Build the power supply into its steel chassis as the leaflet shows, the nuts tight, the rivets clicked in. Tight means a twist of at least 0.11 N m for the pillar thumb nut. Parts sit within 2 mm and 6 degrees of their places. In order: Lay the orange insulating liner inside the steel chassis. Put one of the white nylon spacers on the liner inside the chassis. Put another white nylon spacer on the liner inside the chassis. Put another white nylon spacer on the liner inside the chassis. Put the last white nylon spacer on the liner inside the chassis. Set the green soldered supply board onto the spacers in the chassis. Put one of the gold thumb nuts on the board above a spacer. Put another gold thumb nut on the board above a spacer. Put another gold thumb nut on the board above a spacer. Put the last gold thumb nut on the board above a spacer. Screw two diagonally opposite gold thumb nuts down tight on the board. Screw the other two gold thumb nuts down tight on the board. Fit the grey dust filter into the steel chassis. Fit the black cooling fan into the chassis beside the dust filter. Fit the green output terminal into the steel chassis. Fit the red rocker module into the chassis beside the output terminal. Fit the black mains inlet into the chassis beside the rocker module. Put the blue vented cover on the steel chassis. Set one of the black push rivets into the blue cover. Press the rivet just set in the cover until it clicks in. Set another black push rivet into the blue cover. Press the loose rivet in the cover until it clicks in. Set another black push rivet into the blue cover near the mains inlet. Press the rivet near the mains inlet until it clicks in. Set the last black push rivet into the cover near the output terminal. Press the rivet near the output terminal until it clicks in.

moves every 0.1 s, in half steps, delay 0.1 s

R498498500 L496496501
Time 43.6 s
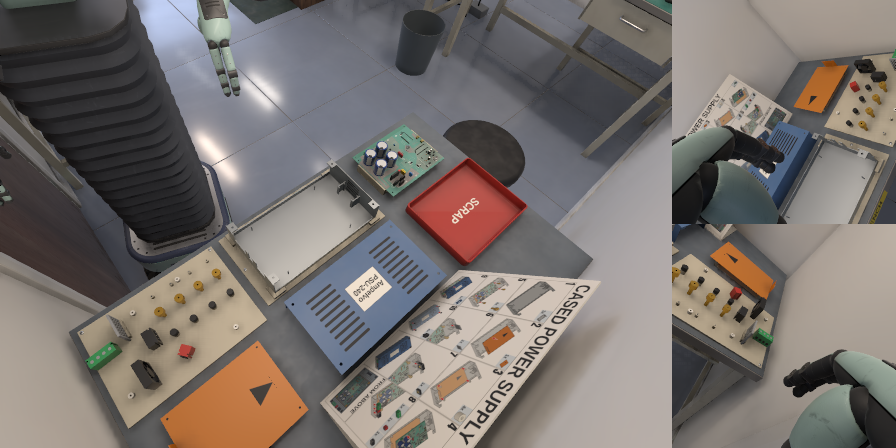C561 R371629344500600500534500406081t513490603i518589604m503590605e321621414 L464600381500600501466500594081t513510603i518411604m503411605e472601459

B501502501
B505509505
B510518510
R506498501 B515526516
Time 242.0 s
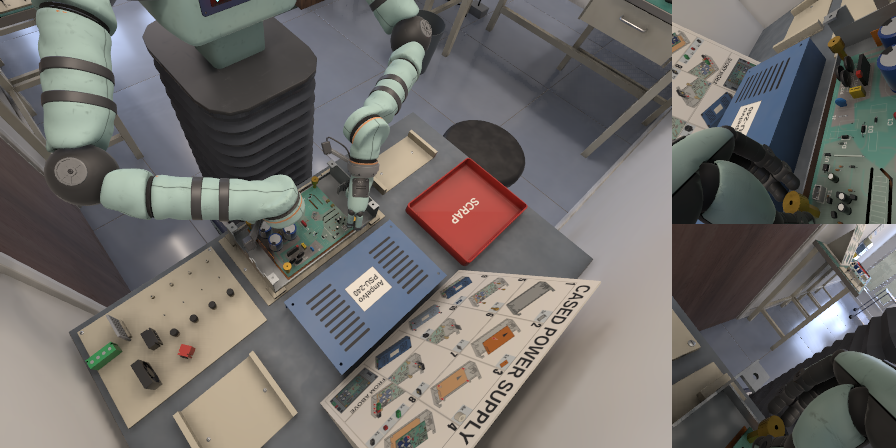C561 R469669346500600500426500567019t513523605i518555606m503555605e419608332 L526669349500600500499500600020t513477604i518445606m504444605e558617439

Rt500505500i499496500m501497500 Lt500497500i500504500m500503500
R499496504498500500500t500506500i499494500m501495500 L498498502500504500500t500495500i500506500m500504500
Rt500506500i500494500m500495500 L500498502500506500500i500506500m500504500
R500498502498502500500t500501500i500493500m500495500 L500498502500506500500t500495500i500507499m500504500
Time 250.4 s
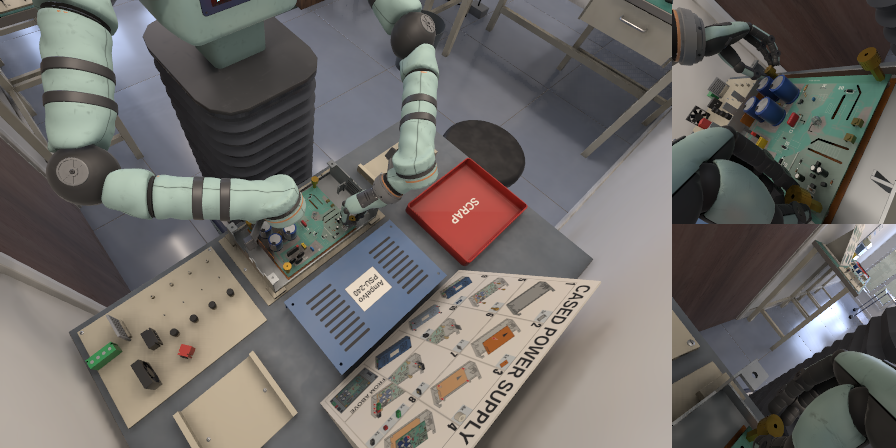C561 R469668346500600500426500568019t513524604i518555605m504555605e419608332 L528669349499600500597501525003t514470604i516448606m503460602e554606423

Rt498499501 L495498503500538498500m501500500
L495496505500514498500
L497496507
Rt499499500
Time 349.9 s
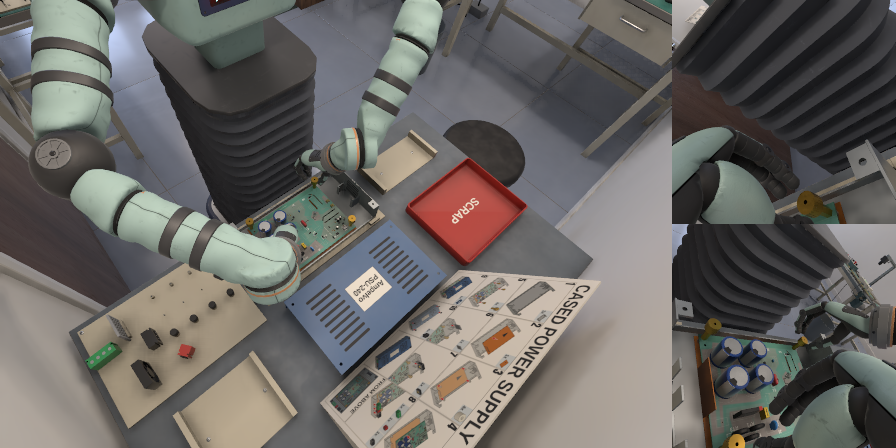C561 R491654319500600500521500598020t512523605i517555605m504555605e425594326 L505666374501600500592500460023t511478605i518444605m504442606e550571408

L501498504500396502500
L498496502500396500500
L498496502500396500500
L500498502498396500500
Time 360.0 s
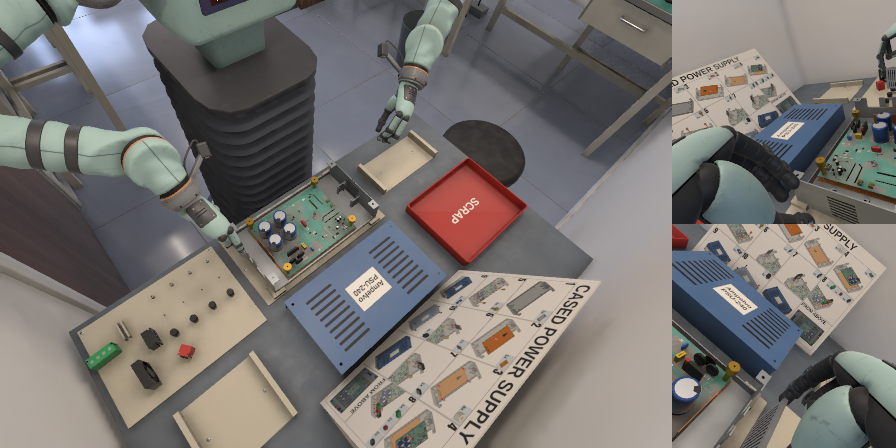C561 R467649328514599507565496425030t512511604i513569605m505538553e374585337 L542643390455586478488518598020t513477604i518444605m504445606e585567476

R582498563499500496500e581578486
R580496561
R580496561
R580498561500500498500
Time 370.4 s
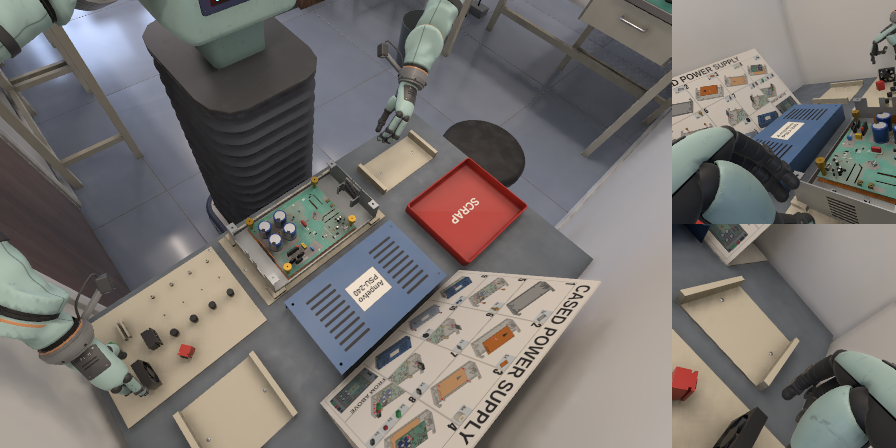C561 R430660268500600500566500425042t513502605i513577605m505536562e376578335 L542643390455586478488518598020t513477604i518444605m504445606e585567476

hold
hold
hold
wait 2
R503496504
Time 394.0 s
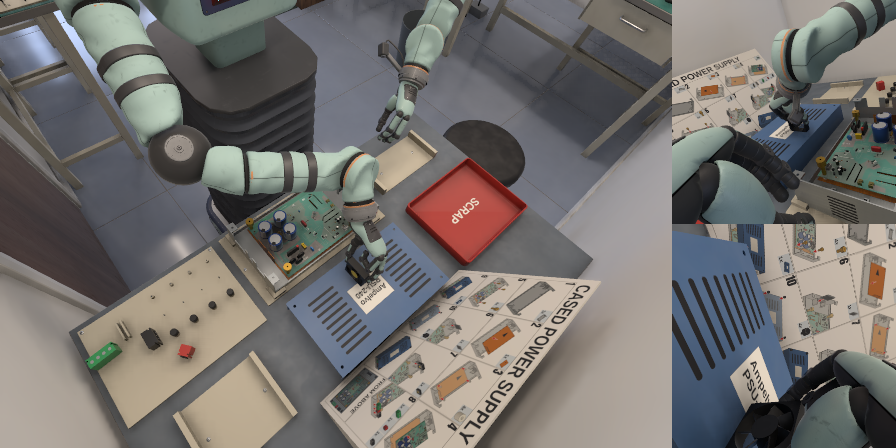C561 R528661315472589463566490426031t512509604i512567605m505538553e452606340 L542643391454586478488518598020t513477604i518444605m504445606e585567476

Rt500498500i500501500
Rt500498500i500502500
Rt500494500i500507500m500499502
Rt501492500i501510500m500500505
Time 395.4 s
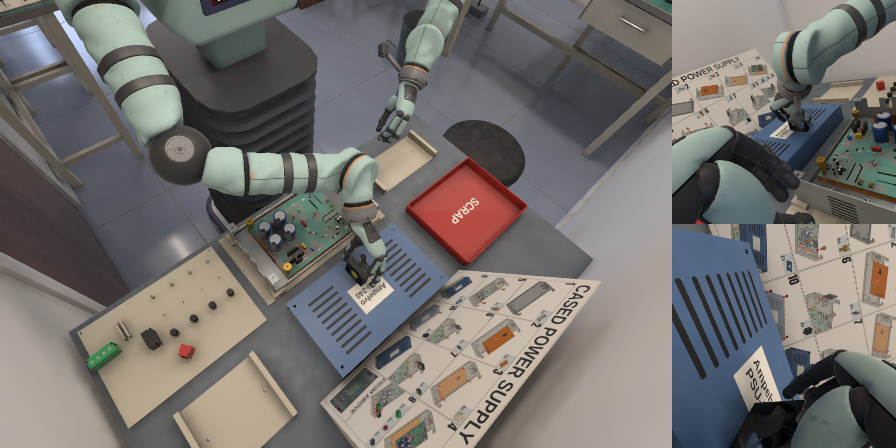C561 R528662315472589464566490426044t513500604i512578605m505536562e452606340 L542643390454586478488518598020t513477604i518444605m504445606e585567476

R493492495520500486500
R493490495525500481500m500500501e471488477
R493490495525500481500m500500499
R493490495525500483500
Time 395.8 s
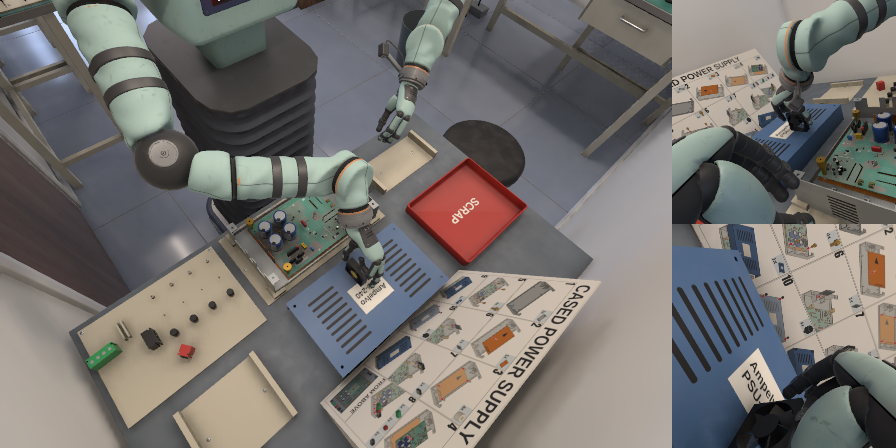C561 R528661314483596478565494424045t513500604i512578605m505537563e445604335 L542643390454586478488518598020t513477604i518444605m504445606e585567476

R493490495525500483500
R493490495525500481500
R493490497523500483500
R494492499512500489500
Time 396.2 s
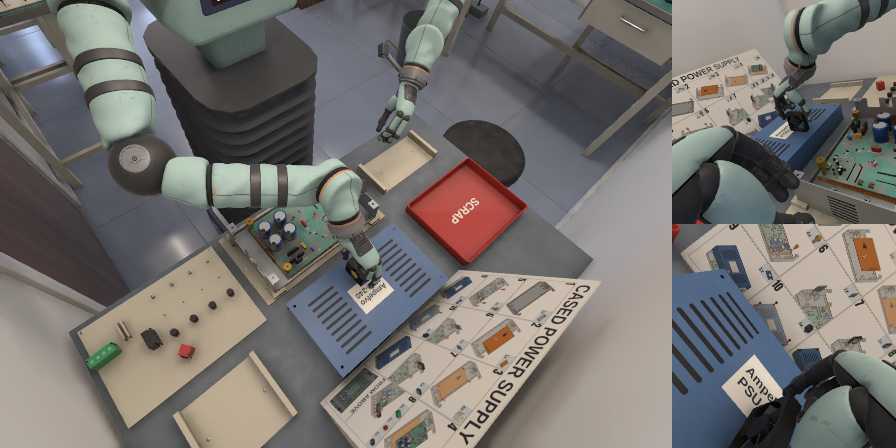C561 R527660314495600494564499424045t513500604i512578605m505537562e440604333 L542643390454586478488518598020t513477604i518444605m504445606e585567476

R496496499504500497500
hold
hold
hold
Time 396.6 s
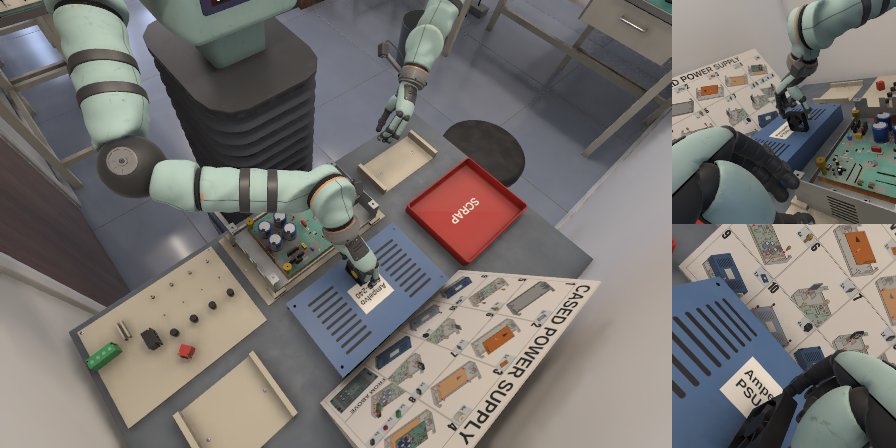C561 R527659314499600500564501424045t513500604i512578605m505537562e437604332 L542643390454586478488518598020t513477604i518444605m504445606e585567476

R498496502t500501500
R499490504t500505500i500495500
R499486504
R498490502t500505500
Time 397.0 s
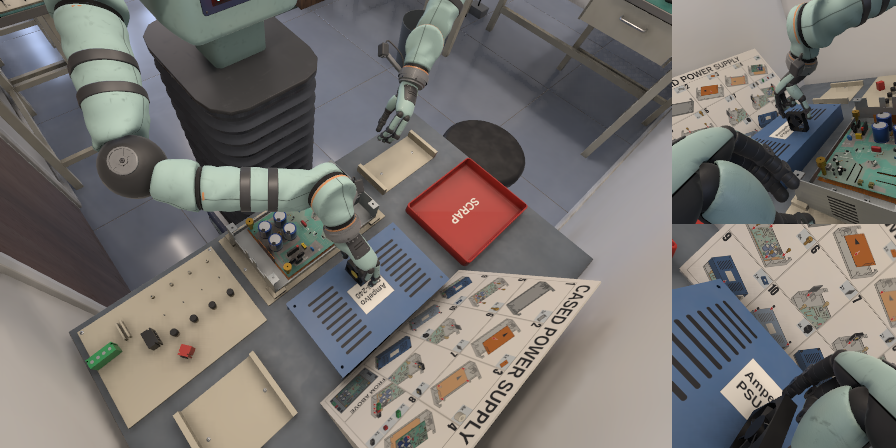C561 R527658314499600500564501424040t513504604i513575605m505537562e438603332 L542643390454586478488518598020t513477604i518444605m504445606e585567476

Rt500504500i500495500
Rt500504500i500495500
Rt500504500i500495500
Rt500504500i500495500
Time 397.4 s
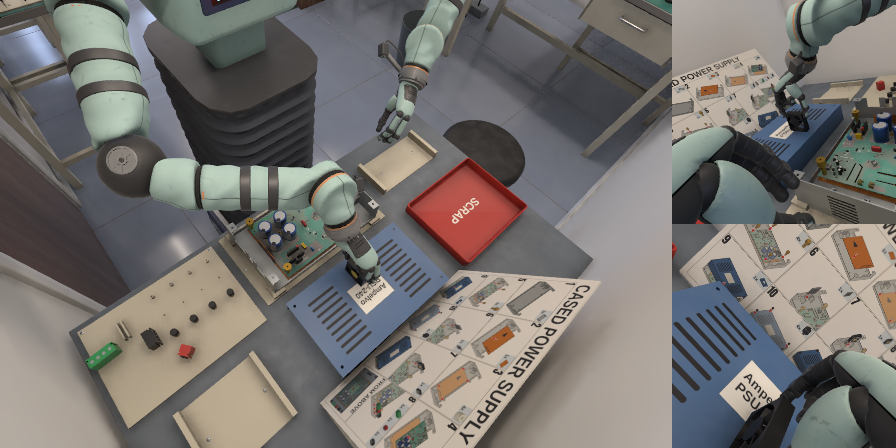C561 R527658314499600500564501424033t513507604i513570605m505537562e438603332 L542643390454586478488518598020t513477604i518444605m504445606e585567476

Rt500504500i500495500
hold
Rt500511499i501489499m500500498
Rt501519498i502481497m500500497
R499494504t501521497i502480496
R497478517500500498500t501523496i502478495m500500497
R495462536501500496500
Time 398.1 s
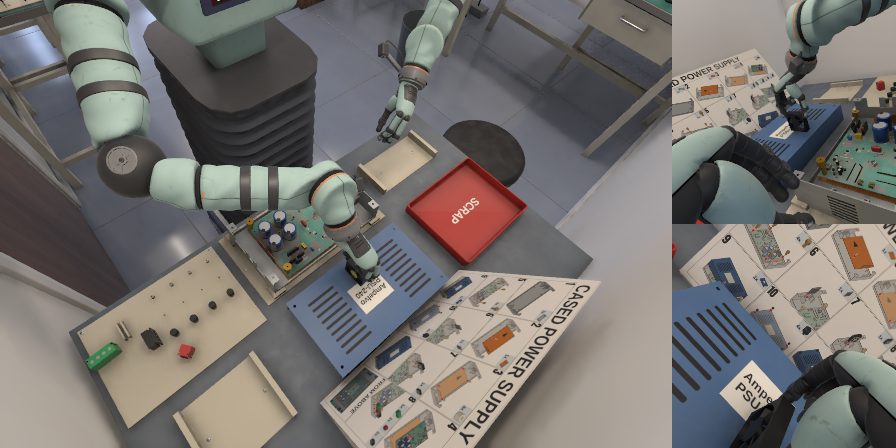C561 R527657315499600500564501424029t513510604i513567605m505537560e438603332 L542643390454586478488518598020t513477604i518444605m504445606e585567476

R490472563503500493500m500500497
R489488586502500491500e489516506
R490496594502500489500e494522511
R490498594502500491500m500500498e499528516
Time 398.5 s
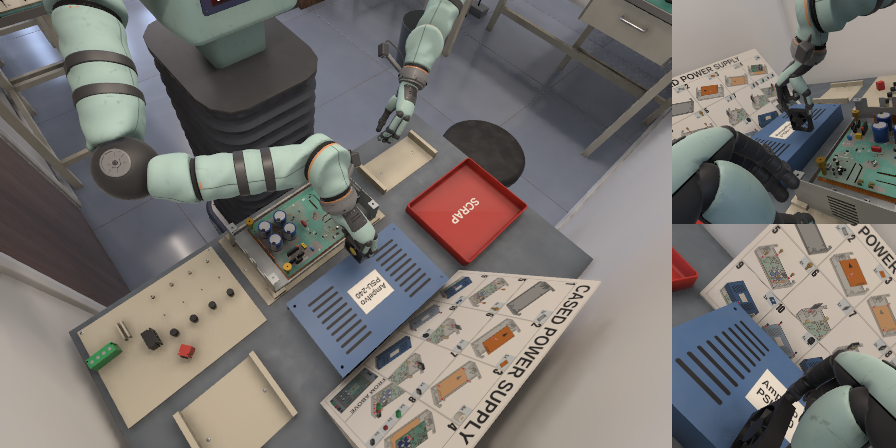C561 R526652327504600501564498423029t513510604i512567605m505537557e435605332 L542643390454586478488518598020t513477604i518444605m504445606e585567476

R488498594502500491500e502534520
R489498596504500491500e505536524
R490500594504500491500m500500498e508536529
R490500592502500491500e511538533
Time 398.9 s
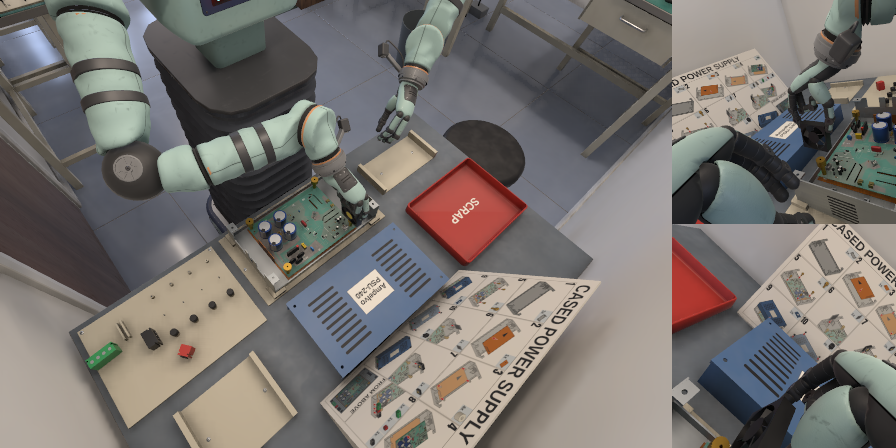C561 R524653351513599503564494423029t513510605i512567605m505537555e435614338 L542643390454586478488518598020t513477604i518444605m504445606e585567476

R490504584502500491500e511536533
R492512569503500493500e508532531
R494522540e502522520
R496530513e498510509
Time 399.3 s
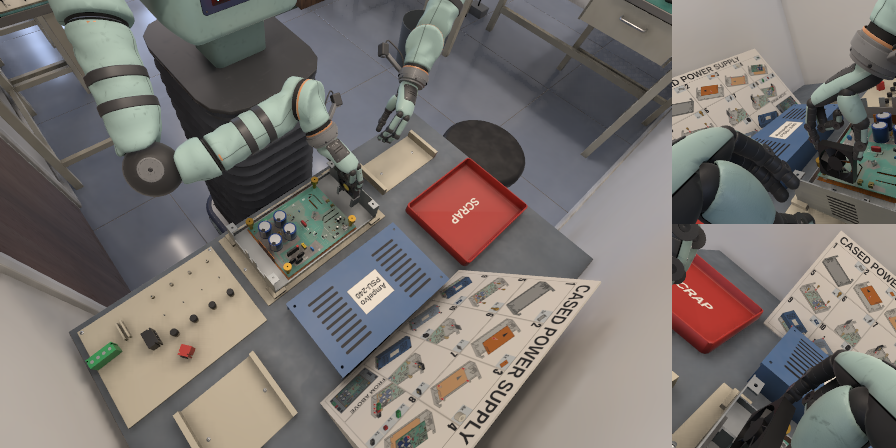C561 R523654367518598504563492423029t513510605i512567605m505537553e437620344 L542643390454586478488518598020t513477604i518444605m504445606e585567476

R496520503
hold
hold
hold
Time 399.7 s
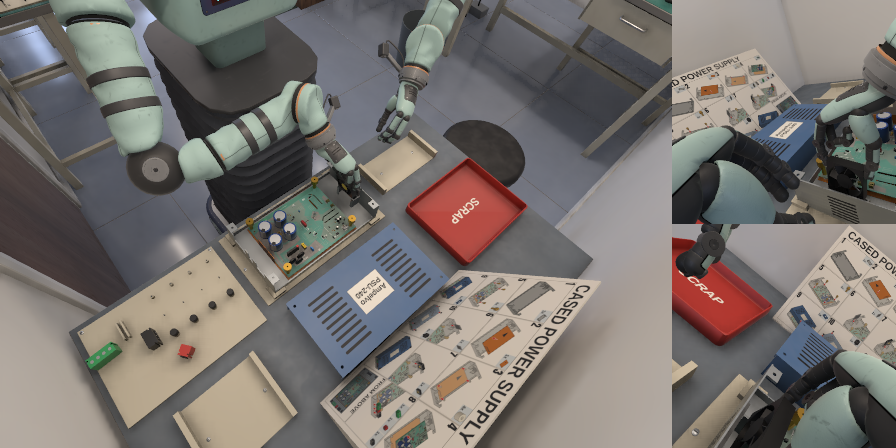C561 R523659369518598505563492423029t513510605i512567605m505537553e436622345 L542643390454586478488518598020t513477604i518444605m504445606e585567476

R502498500502498498500
R506500501504498497500
R504504501504500499500
R498506500
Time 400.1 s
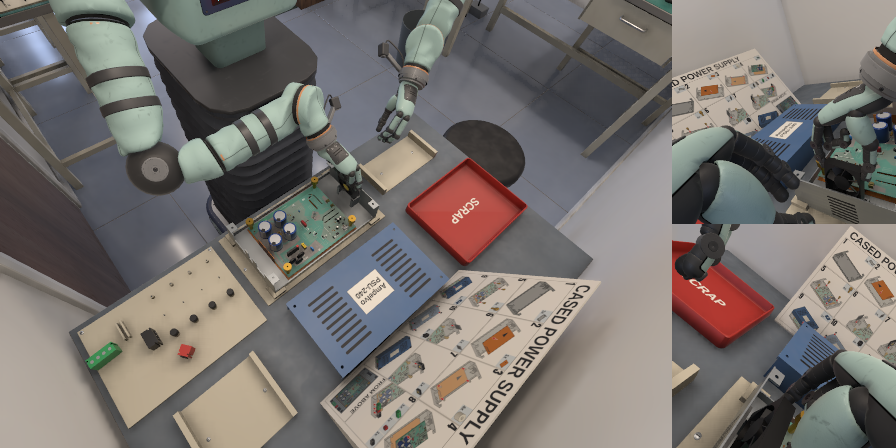C561 R524659369519598506564493423029t513510605i512567605m505537553e436621345 L542643390454586478488518598020t513477604i518444605m504445606e585567476

R494502501498500502500
R495498505495500507500
R502500508491500514500
R507504507487500519500
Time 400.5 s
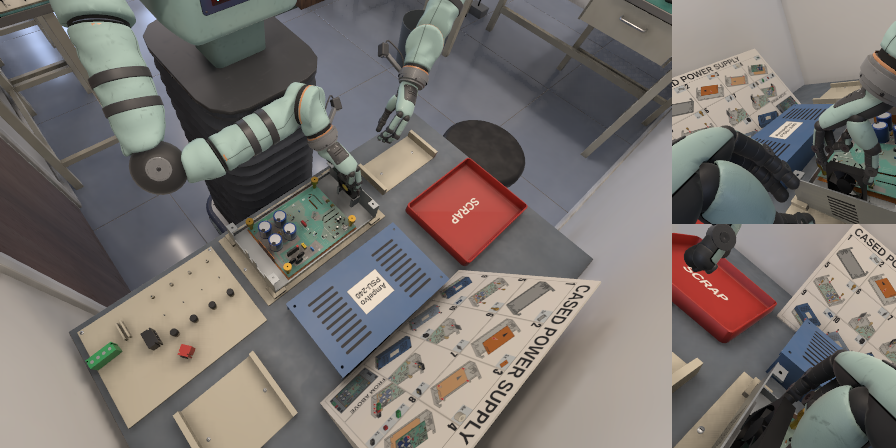C561 R524661369513599503564494424029t513510605i512567605m505537553e439622347 L542643390454586478488518598020t513477604i518444605m504445606e585567476

R509508504494500520500
R508508500501500516500
R502502500502500508500
R498498500500500502500
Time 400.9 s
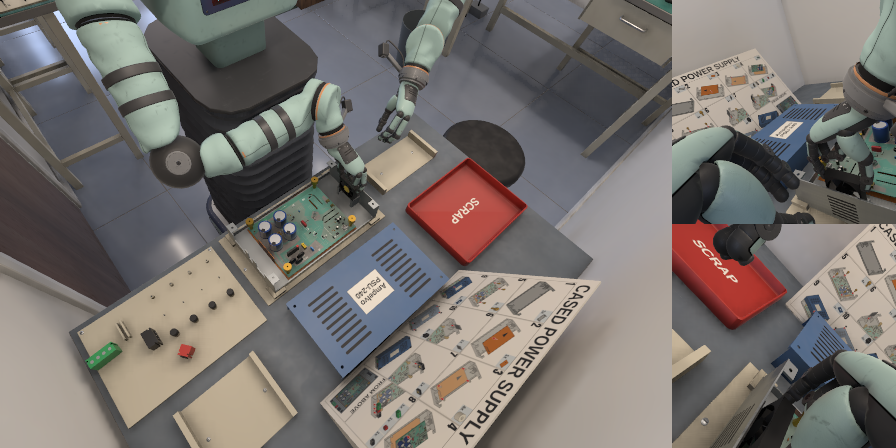C561 R526663370502600501565500424029t513510604i512567605m505537553e444622349 L543643390454586478488518598020t513477604i518444605m504445606e585567476

hold
hold
hold
R500512500500500502500
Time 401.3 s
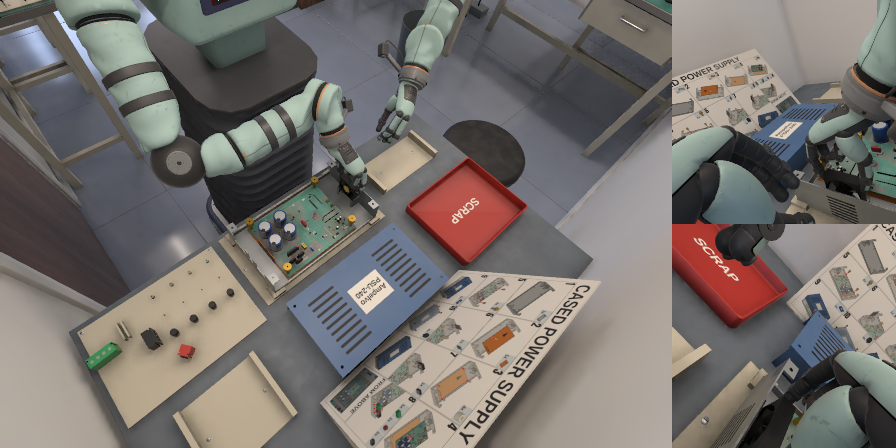C561 R526663370501600501565500424029t513510604i512567605m505537553e445622350 L542643390454586478488518598020t513477604i518444605m504445606e585567476

R500524500e506496501
R498522500498500502500
R498514498
hold
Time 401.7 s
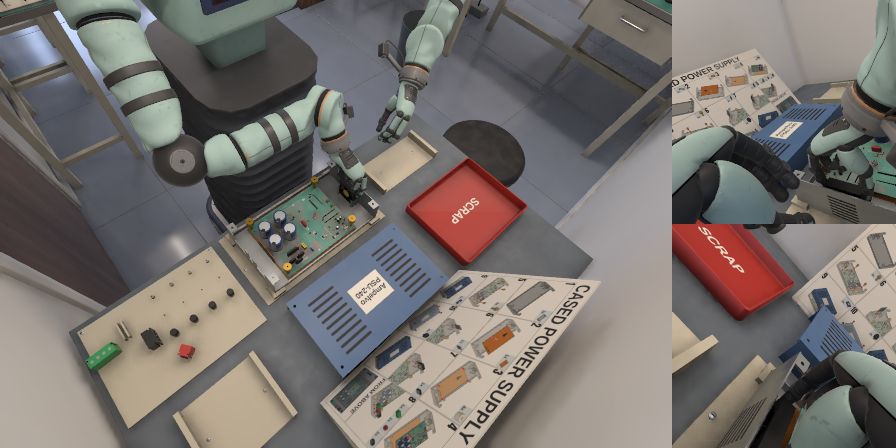C561 R526667370499600501565501424029t513510604i512567605m505537553e445622350 L542643390454586478488518598020t513477604i518444605m504445606e585567476

R496500501
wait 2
Rt500517498i502484498m500501499
Rt500506500i501494500m500501500
Rt500499500i500501500m500499500
Rt500499500i500501500m500499501
Rt500498500i500502500
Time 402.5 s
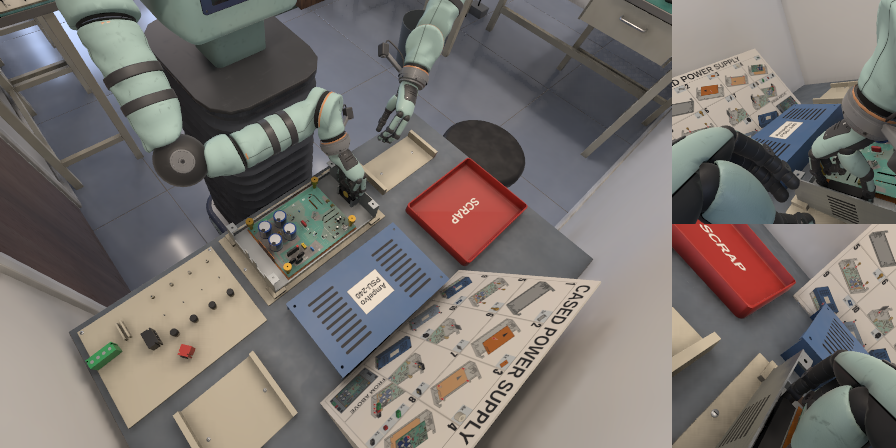C561 R526668370499600501565501424032t512508605i512569605m505537553e445622350 L542643390454586478488518598020t513477604i518444605m504445606e585567476

Rt500498500i500502500
Rt500495500i500505500m500500501
Rm500500504
Rt500498500m500500505
Ri501501500m500499506
Rm500500505
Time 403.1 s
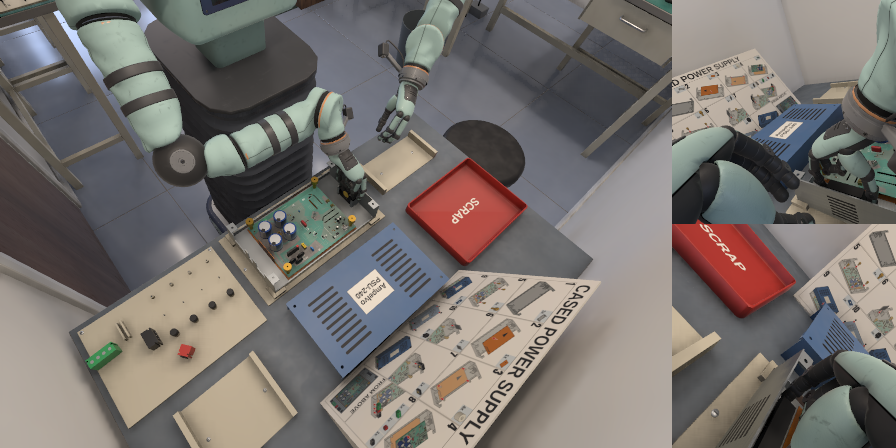C561 R526668370499600501565501424039t512504605i512574605m505537557e445622350 L542643390454586478488518598020t513477604i518444605m504445606e585567476

hold
hold
Rm500500501
R498492500
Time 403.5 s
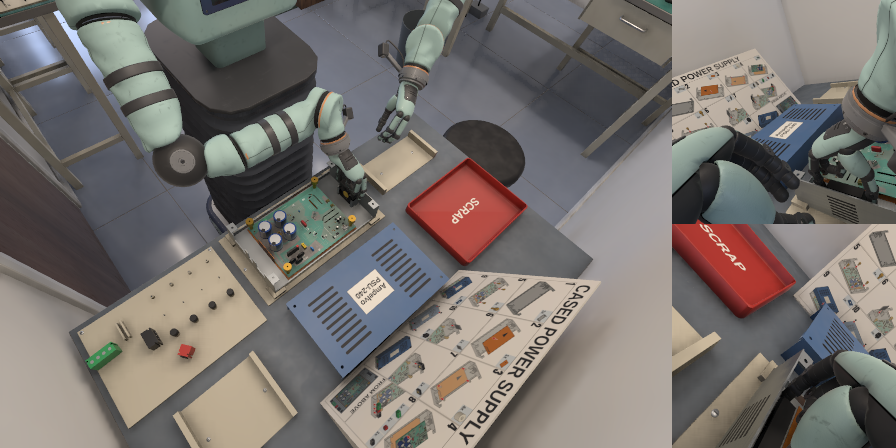C561 R526668370499600501565501424038t513504605i513574605m505536562e445622350 L542643390454586478488518598020t513477604i518444605m504445606e585567476

R498468500
R498444500
R498444500
R498456500e507490493
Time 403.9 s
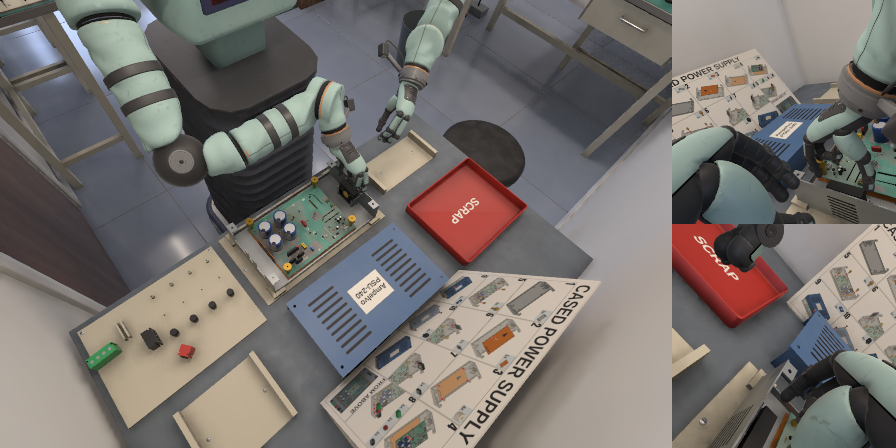C561 R526659369499600501565501424038t513504605i513574605m505536562e446621350 L542643390454586478488518598020t513477604i518444605m504445606e585567476

R498476500
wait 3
R496496501i500501500m500500501
Rt500497500i501505500m500501510
Rt500491500i503510500m499508527
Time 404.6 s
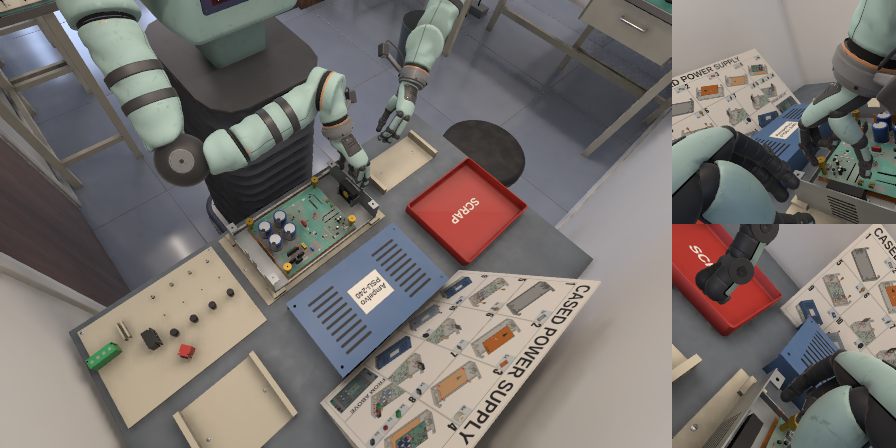C561 R526656370499600501565501424038t513504605i513574605m505536563e447620349 L542643390454586478488518598020t513477604i518444605m504445606e585567476

Rt500487499i504513499m498532540
Rt500488499i504511499m499551533
Rm499540518
Rm500525502
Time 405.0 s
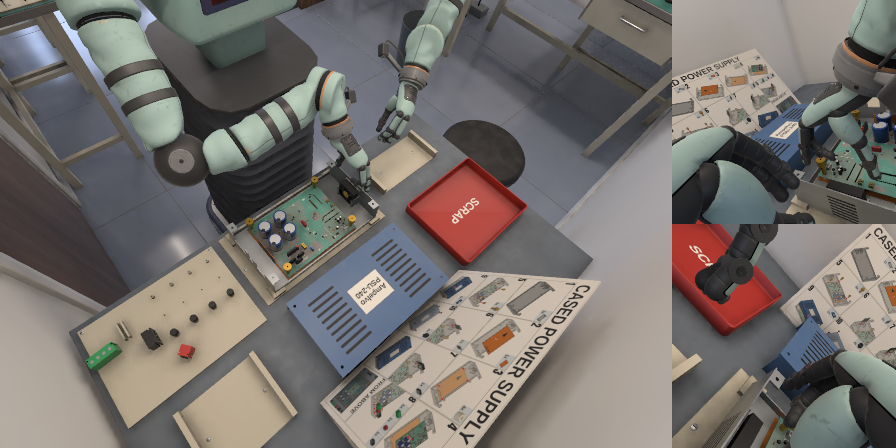C561 R526656370499600501565501424075t512492604i517588604m503571605e447620349 L542643390454586478488518598020t513477604i518444605m504445606e585567476

Rm500512499
Rm500507499
hold
hold
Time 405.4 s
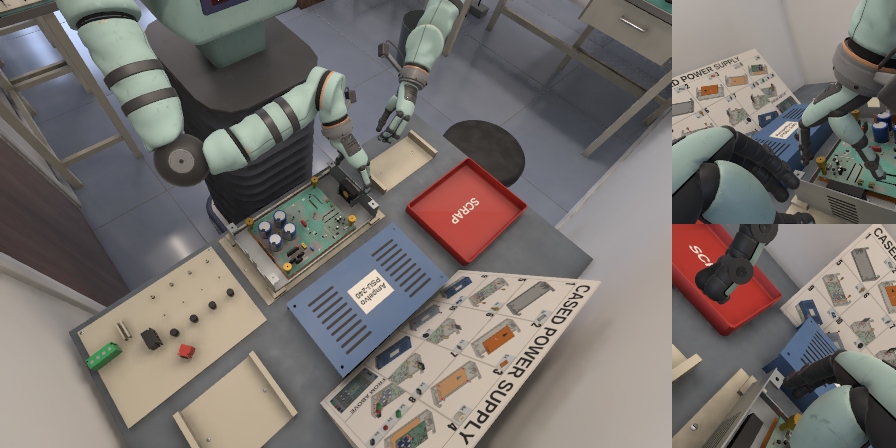C561 R526656370499600501565501424081t513490603i518588605m503589605e447620349 L542643390454586478488518598020t513477604i518444605m504445606e585567476

R461498471498500500500t500505501i500498500m500498500
R427498443496498503500t500512501i500493500m500492500
R413498434495498505500t500516501i500489500m500488500e417484452
R413498434495500505500t500513500m500488500e417476454
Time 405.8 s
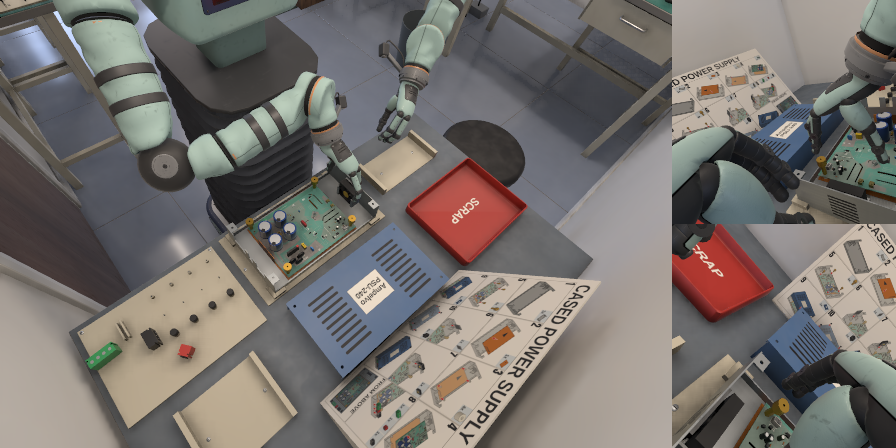C561 R518656363499600499565500424079t513494604i517584606m503587605e438620345 L543643391454586478488518598020t513477604i518444605m504445606e585567476

R415498434495500507500t500512500i500490499m500488500e414472460
R417496435495500507500t500513500i500488500m500488500e413466464
R417498435495500505500t500507500i500487500m500488500
R416498435495498505500t500506500i500492500m500489500
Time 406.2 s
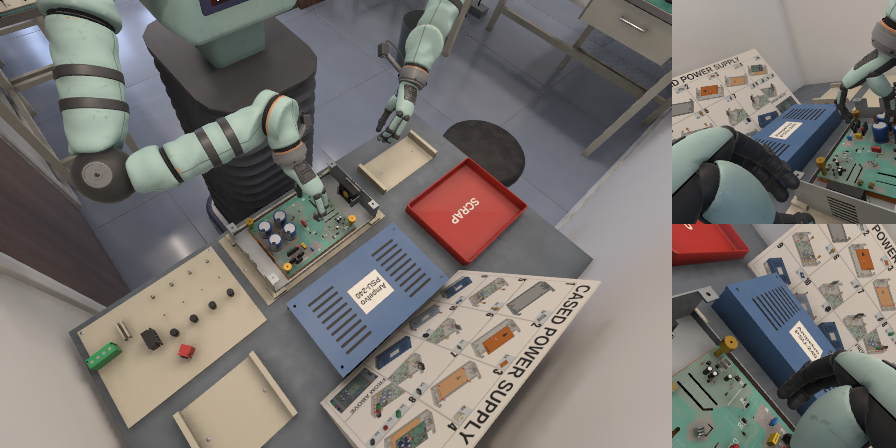C561 R500656349495600496565500424048t513510604i517571605m503572605e419614336 L542642390454586478488518598020t513477604i518444605m504445606e585567476

R416498435495498507500t500503500i500495500m500495500
R415498434495500507500t500503500i500497500m500496500
R417498433495500505500t500499500i500499500m500499500e419440492
R417498435495500505500t501509498i500494499m500496499e424434497
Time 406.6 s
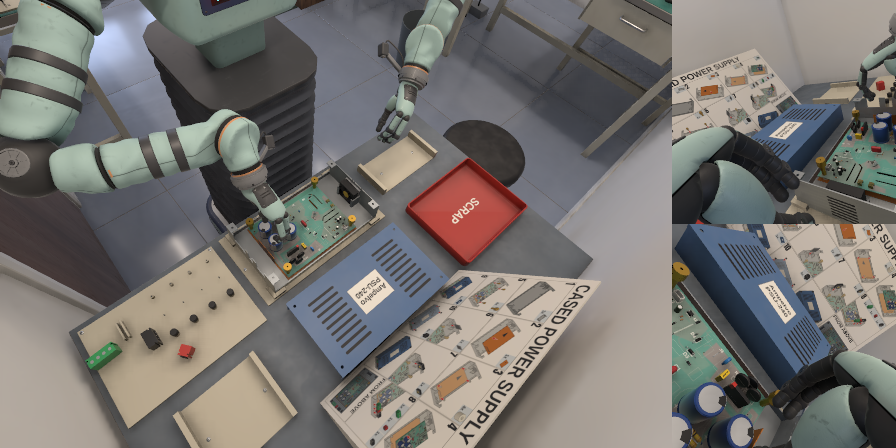C561 R481656334491599492566500425033t513516604i517562605m503562605e398604332 L542643390454586478488518598020t513477604i518444605m504445606e585567476

R417496435495500505500t500501500i500499500m500499500
R417496435495500505500t500508499i500496500m500497500
R418498437495498505500t500498501i500502501m500501501
R418498437493498506500m500501500
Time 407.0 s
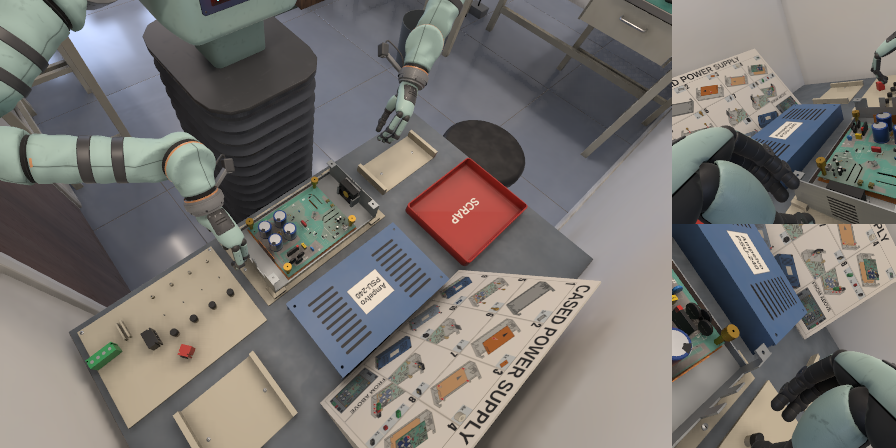C561 R460656317487598488567500426025t513521604i517559605m503559605e378586334 L542643390454586478488518598020t513477604i518444605m504445606e585567476

R417498435493500506500
R417498435495500505500t500498500
R418498437495500507500
R418496437495500507500
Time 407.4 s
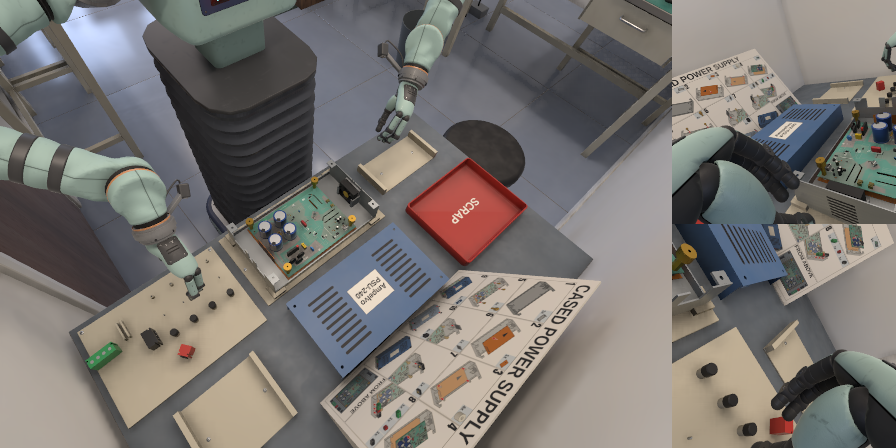C561 R444656305483597484567500426029t513519605i517560606m503561605e371576338 L542643390454586478488518598020t513477604i518444605m504445606e585567476

R418496437495498505500
R418498437495498505500
R418498437495500505500
R418498437495500505500
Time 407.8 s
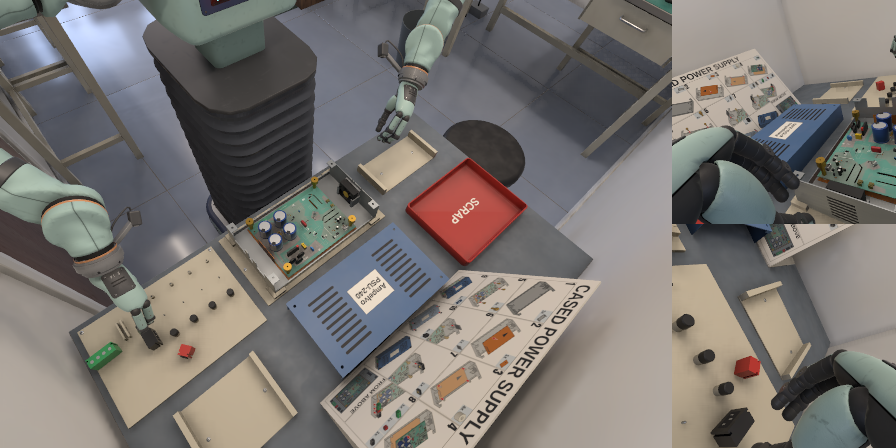C561 R423657288479596480568500427030t513518604i517560606m503561605e366566342 L542643390455586478488518598020t513477604i518444605m504445606e585567476

R425506442495500505500
R437518452495500503500
R462532473
R486540493e510532490
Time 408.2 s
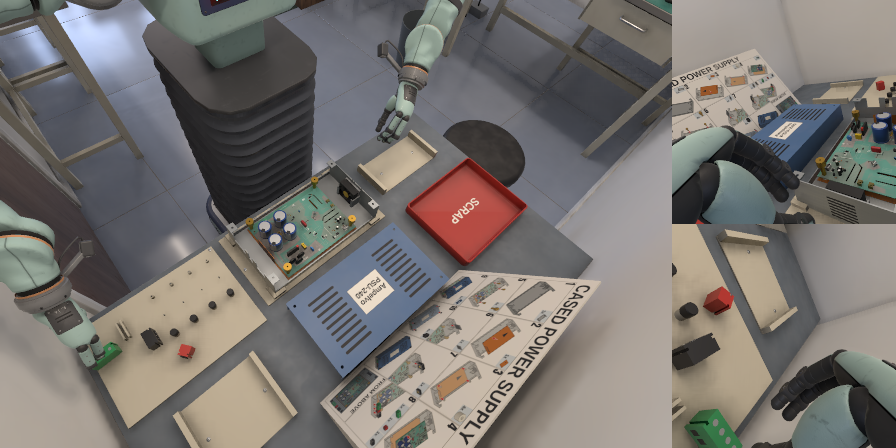C561 R408660276476594477569500427030t513518604i517561606m503561605e366569342 L542643390455586478488518598020t513477604i518444605m504445606e585567476

R500524500e509520492
R503506504e500510500
hold
hold
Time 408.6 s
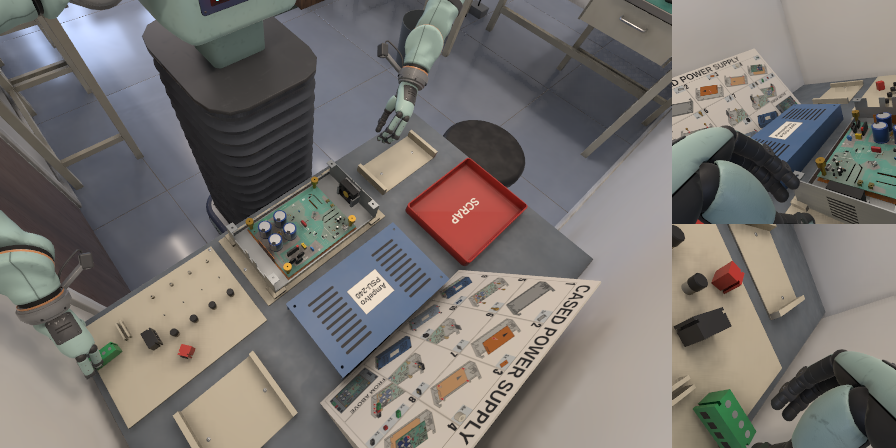C561 R407665276476594477568500427030t513518604i517561606m503561605e366572341 L542643390454586478488518598020t513477604i518444605m504445606e585567476

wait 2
R500496502
hold
R501496504
hold
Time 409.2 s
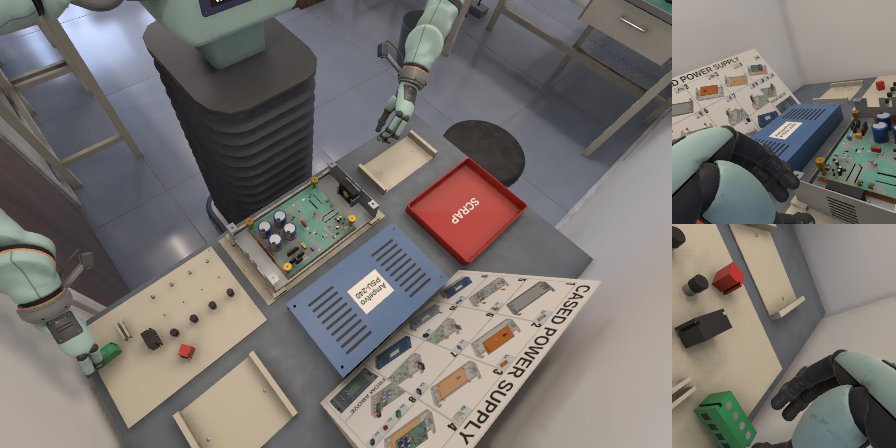C561 R407665276476594477568500427030t513518604i517561606m503561605e366571341 L542643390455586478488518598020t513477604i518444605m504445606e585567476

hold
hold
R506518507498500502500
R511538512
